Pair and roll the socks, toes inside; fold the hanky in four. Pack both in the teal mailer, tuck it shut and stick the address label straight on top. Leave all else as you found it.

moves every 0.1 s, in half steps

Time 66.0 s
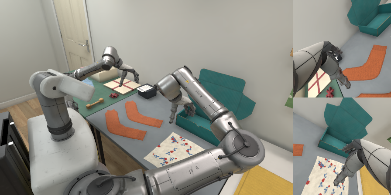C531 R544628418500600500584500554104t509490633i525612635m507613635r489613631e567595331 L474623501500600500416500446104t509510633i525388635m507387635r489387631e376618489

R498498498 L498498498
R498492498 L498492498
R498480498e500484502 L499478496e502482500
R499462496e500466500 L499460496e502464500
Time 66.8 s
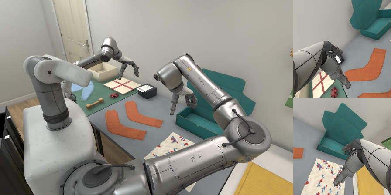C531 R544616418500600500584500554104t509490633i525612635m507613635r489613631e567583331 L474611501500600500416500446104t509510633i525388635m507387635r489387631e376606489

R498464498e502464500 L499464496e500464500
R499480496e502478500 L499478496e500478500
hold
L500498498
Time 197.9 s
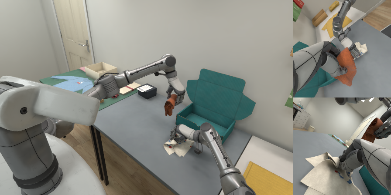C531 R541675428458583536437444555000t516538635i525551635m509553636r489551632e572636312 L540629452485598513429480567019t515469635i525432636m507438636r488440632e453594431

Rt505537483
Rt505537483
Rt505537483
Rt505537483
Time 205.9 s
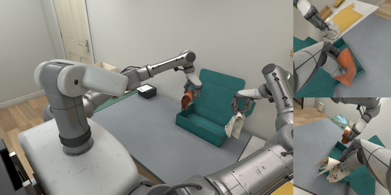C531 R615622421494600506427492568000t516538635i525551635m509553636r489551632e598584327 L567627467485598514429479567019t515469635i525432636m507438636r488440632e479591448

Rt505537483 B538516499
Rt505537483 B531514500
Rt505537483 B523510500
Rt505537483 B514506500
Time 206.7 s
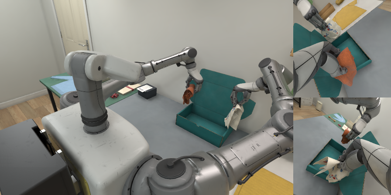C531 R621621435494600506428492568000t516538635i525551635m509553636r489551632e604584341 L572627482485598514429479567019t515469635i525432636m507438636r488440632e484591463

Rt505537483
Rt505537483
Rt505537483
Rt505537483
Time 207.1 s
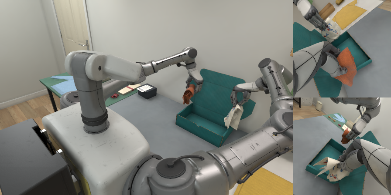C531 R621622436494600506428492568000t516538635i525551635m509553636r489551632e603584342 L572627482485598514429479567019t515469635i525432636m507438636r488440632e485591463

Rt505537483
Rt505537483
Rt505537483
Rt505537483
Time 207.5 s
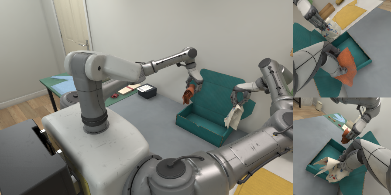C531 R621621435494600506428491568000t516538635i525551635m509553636r489551632e603584342 L572627482485598514429479567019t515469635i525432636m507438636r488440632e485591463

Rt505537483
Rt505537483
Rt505537483
Rt505537483
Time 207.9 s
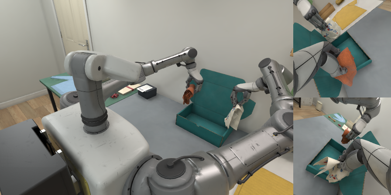C531 R621621435494600506428492568000t516538635i525551635m509553636r489551632e603584342 L572627482485598514429479567019t515469635i525432636m507438636r488440632e485591463

Rt505537483
Rt505537483
Rt505537483
Rt505537483
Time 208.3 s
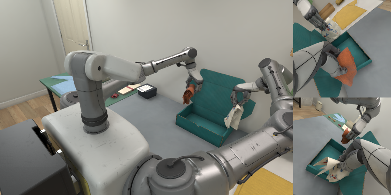C531 R621621435494600506428491568000t516538635i525551635m509553636r489551632e603584342 L572627482485598514429479567019t515469635i525432636m507438636r488440632e485591463

Rt505537483 L497498495
Rt505537483 L518504473
Rt505537483 L547512447
Rt505537483 L563520430
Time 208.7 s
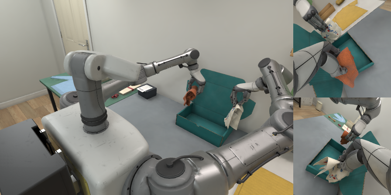C531 R621621435494600506428492568000t516538635i525551635m509553636r489551632e603584342 L575628479485598514429480567019t515469635i525432636m507438636r488440632e489591460

Rt505537483 L563526430
Rt505537483 L550540444
Rt505537483 L534556461
Rt505537483 L520570474
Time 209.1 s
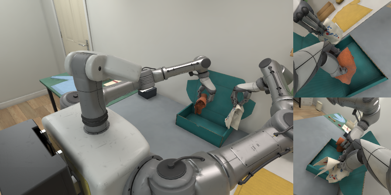C531 R621621435494600506428491568000t516538635i525551635m509553636r489551632e603584342 L588637466484598514429479567019t515469635i525432636m507438636r488440632e498595452

Rt505537483 L512576482
Rt505537483 L502574492
Rt505537483 L492570500e503532497
Rt505537483 L478564514
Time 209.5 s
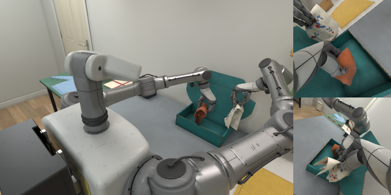C531 R621622435494600506428491568000t516538635i525551635m509553636r489551632e603584342 L590653464484598514429479567019t515469635i525432636m507438636r488440632e499603451

Rt505537483 L470558524
Rt505537483 L465554527
Rt505537483 L467548525500502500500
Rt505537483 L470544522
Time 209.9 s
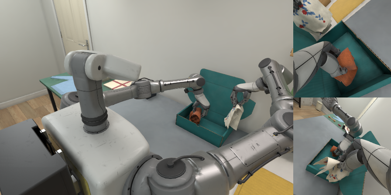C531 R621621435494600506428491568000t516538635i525551635m509553636r489551632e603584342 L585663469485598514429479567019t515469635i525432636m507438636r488440632e493610454

Rt505537483 L473542518
Rt505537483 L476538517
Rt505537483 L478536517
Rt505537483 L483524512
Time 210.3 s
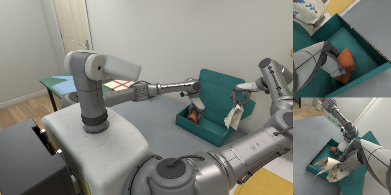C531 R621621435494600506428491568000t516538635i525551635m509553636r489551632e603584342 L581672473485598514429479568019t515469635i525432636m507438636r488440632e490615456

Rt505537483
Rt505537483
Rt505537483
Rt505537483
R494500501t505537483 L497500497t500500499i500498500m500498500r500496500
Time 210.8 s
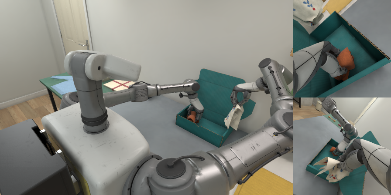C531 R621621435494600506428491568000t516538635i525551635m509553636r489551632e603584342 L580675474485598514429479568018t515469635i525432636m507438636r488440632e490616456

R489504502t505537483 L499500494t499507500i500491500m500488500r500491500
R487506503t505537483 L501498494t498512500i500485500m500484500r500479500
R489506504t505537483 L501494494t498512500i500486500m500480500r500483500
R488506506t505537483 L499490494t498510499i499489499m500483499
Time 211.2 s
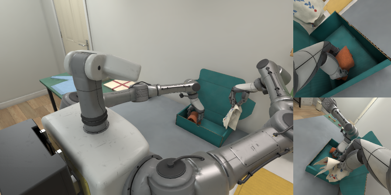C531 R620623436494600506428492568000t516538635i525551635m509553636r489551632e604585342 L580675474485598514429479568037t514477634i525421636m507426635r488426632e491616455

R488506506t505537483 L499484496t499504500i499493500m500486499r500492499
R489506504t505537483 L499466496t500501500i500498500m500491499
R489506504t505537483 L499446496i500501500m500498500
R487508503t505537483 L497428497m500504501
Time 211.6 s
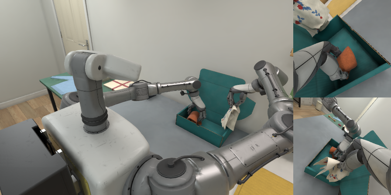C531 R618625438494600506428492568000t516538635i525551635m509553636r489551632e603586342 L581668473485598514429479568055t513483634i525414635m507410634r488415631e490613456

R487510503t505537483 L494416501t500495500i500501500m500500501r500502500
R489514504t505537483 L491408504t501491499i500502500m500500501e503448507
R489518504t505537483 L489408504500498500500t500501500i500501500m500503500r500500501
R489528504t505537483 L489404502498488498500m500504500r500499500
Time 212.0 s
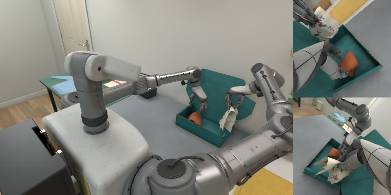C531 R616628439494600506428492568000t516538635i525551635m509553636r489551632e604588342 L580651473485598515429479567047t514477634i525416635m507412636r488416631e489604459

R489538504t505537483 L488402497497474497500
R491552504t505537483 L485396493497458495500
R490560506t505537483e495530511 L486394489497446493500
R486562509502500500500t505537483 L487394487496440491500
